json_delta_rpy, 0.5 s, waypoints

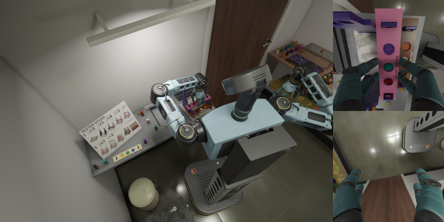R 193 -453 214, 0 0 -100, 2 100 1, 112, tips 19 -66 131, 19 66 131, -19 66 131, -19 -66 131. L 431 4 93, 0 -1 -100, -97 -22 0, 35, tips 19 26 130, 19 -26 130, -19 -26 131, -19 26 131. Base. Camera -263 374 1061, 58 -11 -81, -29 -95 -8

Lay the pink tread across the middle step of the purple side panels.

{"right": {"position": {"x": -0.1, "y": -0.2, "z": -0.1}, "thumb": {"thumb_x": 0.0, "thumb_y": 0.1, "thumb_z": 0.0}, "index": {"index_x": 0.0, "index_y": -0.1, "index_z": 0.0}, "middle": {"middle_x": 0.0, "middle_y": -0.1, "middle_z": 0.0}, "ring": {"ring_x": 0.0, "ring_y": 0.1, "ring_z": 0.0}}, "left": {"position": {"x": -0.3, "y": -0.1, "z": -4.3}, "grip": 0.21, "thumb": {"thumb_x": 0.1, "thumb_y": 1.1, "thumb_z": -0.1}, "index": {"index_x": 0.0, "index_y": -1.1, "index_z": 0.0}, "middle": {"middle_x": 0.0, "middle_y": -1.0, "middle_z": -0.1}, "ring": {"ring_x": 0.0, "ring_y": 1.1, "ring_z": 0.0}}, "base": {"forward": 0.0, "left": -0.1, "turn_left": 0.0}}
